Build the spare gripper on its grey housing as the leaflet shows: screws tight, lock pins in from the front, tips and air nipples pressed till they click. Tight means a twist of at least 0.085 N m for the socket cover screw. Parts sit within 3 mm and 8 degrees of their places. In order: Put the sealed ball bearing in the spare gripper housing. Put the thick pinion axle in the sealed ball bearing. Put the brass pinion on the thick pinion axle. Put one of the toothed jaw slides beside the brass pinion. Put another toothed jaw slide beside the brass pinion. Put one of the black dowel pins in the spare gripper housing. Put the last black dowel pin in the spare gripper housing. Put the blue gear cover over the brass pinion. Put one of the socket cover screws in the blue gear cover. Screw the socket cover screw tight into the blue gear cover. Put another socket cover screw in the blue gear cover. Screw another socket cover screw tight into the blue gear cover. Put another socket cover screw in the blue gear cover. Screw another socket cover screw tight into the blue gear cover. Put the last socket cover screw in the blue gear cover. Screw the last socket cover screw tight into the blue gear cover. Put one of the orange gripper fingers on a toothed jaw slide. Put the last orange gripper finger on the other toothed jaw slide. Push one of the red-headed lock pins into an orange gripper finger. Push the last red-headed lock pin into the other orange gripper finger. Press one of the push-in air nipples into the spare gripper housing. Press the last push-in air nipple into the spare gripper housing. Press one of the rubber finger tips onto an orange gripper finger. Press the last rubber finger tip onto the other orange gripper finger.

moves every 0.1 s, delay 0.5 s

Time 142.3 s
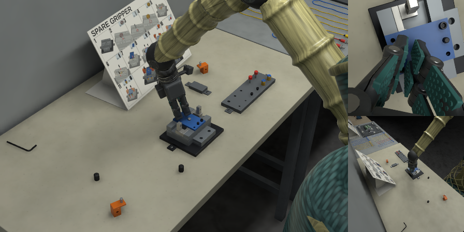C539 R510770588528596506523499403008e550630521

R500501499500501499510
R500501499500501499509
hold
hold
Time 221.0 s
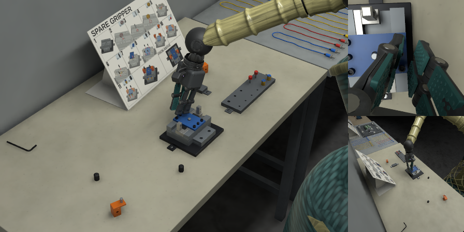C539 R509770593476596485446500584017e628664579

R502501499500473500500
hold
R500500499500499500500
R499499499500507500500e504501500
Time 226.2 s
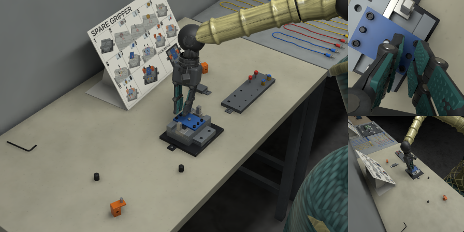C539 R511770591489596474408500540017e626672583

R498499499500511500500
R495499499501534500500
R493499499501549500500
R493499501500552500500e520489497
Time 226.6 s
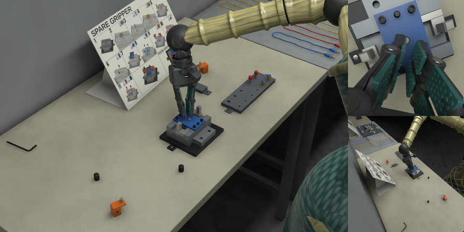C539 R514770591509596472404500471008e619676584

R494499502500552500500e518488496
R495499503500550500500
R495499504500548499500
R496499504500546499500
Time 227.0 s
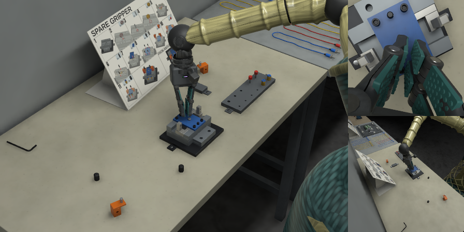C539 R513770591505596471401500484008e621675583

R497499505500544499500e494468486
R498499505500543499500e486464482
R499499505500544499500e475457476
R500499505500544499500
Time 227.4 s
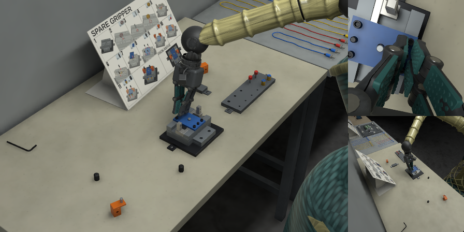C539 R510770592480596478425500566008e629669581

R501499505500543499500
R502499504500542499500
R503499504500541499500
R504499503500541499500e438467454
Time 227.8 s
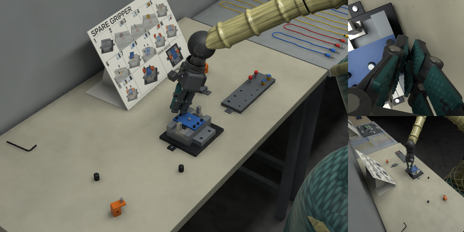C539 R508770594471596495483500599008e626655575

R504499502500542498500e438476453
R505499502500543498500
R504499501500533499500
R502499499500515499500
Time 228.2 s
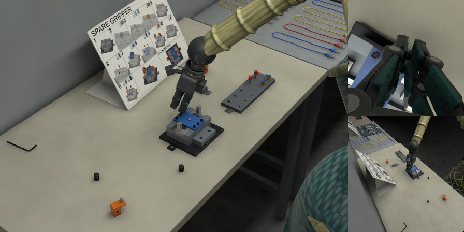C539 R509770597473595514547501588008e607635560

R501499499500504500500
hold
hold
R500499499500499499510
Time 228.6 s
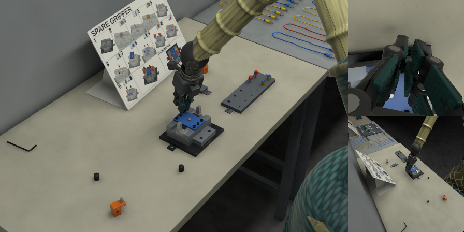C539 R510770598485596525587501550008e581623539

R500499499500499499509
R500499498500500500500
hold
R499499499500490500500
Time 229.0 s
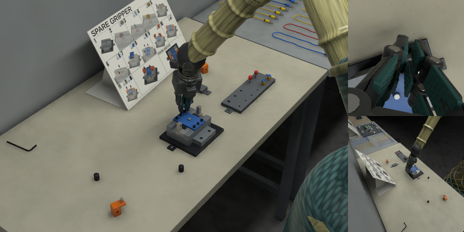C539 R511770599491595528596501529008e576623535

R497498499499473500500
R496498498499462500500
R497499497500459500500e561520547
R496500496500459500500
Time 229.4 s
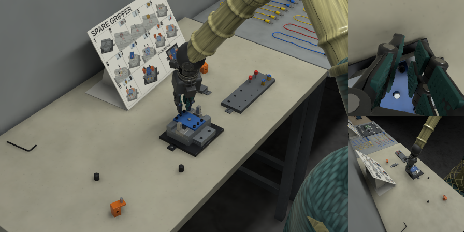C539 R511770598491595529596500529017e576622535

R496500495500459500500
R498500495500459501500
R499499495499458501500
R499500494499457500500
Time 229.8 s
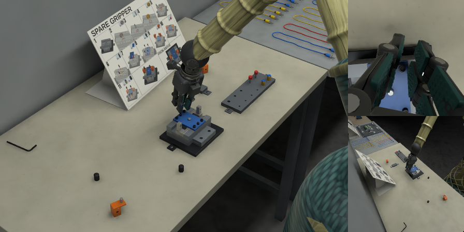C539 R510769598483596523580500560017e589625545

R499501494500457500500e532548528
R500501493500456501500
R502501494499456501500
R503500494499455500500
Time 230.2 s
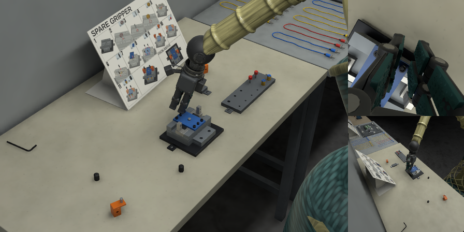C539 R508770596474596511537499593017e614639565

R504500494500453500500
R504500495500452500500e491521508
R505500496500450500500e486520507
R506501498500449500500e482515505
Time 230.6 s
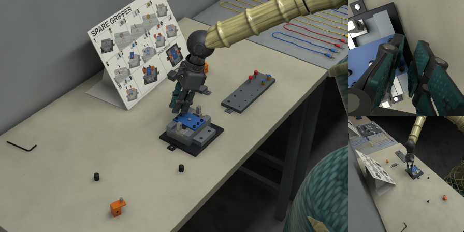C539 R509770593473596490464500593017e629660578

R507502499500448500500e480510503
R505501499500457500483e482507502
R502500499500478499500
hold
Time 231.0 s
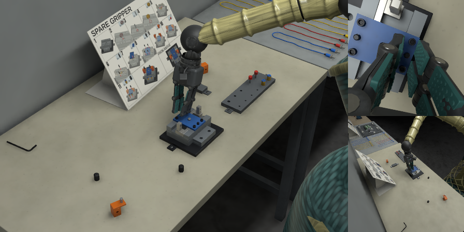C539 R511770591487596475412500547017e628671582

R500499500500500500500
R498499499500511500500
R496500499501532500500
R494500499501547500500
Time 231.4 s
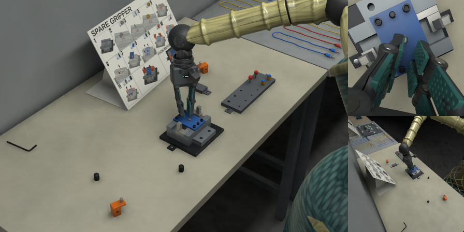C539 R514770591507596472403500475011e620676584

R493499501500551500500e520491497
R494499502500552500500e518489496
R494499503500550500500e514483494
R495499504500548500500e507478492
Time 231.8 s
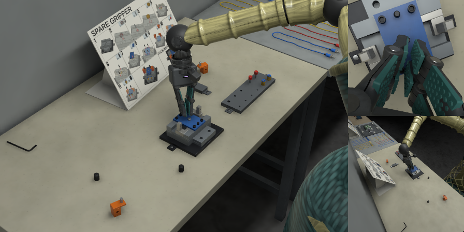C539 R513770591509596472404500472008e620676584

R496499504500547499500e501473489
R497499505500545499500e494468486
R498499505499543499500e486463482
R499499505500543500500e476457477
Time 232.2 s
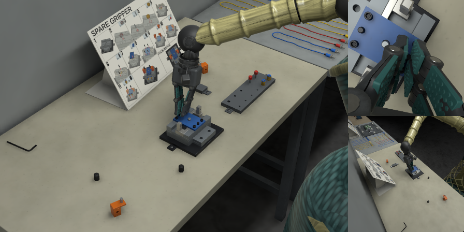C539 R510770591486596475413500549008e628672582

R500500505500543499500e466452472
R501500505500543499500e455451466
R502500504500542499500e448453460
R503499504500542499500e442458456
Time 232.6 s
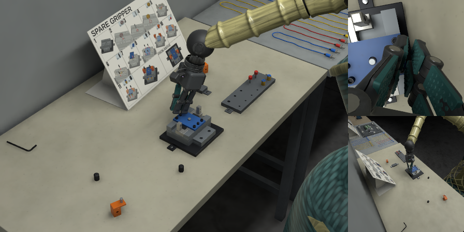C539 R509770593473596488458499591008e629661578

R504500503499541498500e438465454
R504499503499541498500e437473453
R505499502500543498500e438480453
R505499501501535499500e451488463
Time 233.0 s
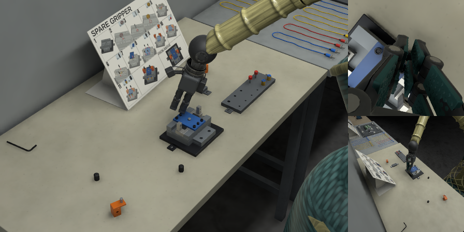C539 R508770596471595509531500595008e615641566

R502499499501517499500e476495481
hold
hold
hold
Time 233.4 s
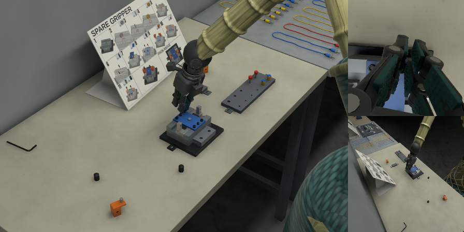C539 R509770598480596522576501565008e590626547

R500499498500500500510
R500499498500500500509
hold
hold
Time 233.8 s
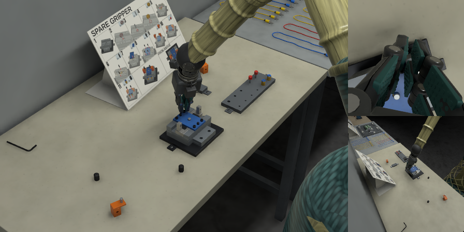C539 R511770599491595529596500530008e578623537

R499500500499492499500
R497499499499475499500
R496497498500462500500
R497497497500459501500
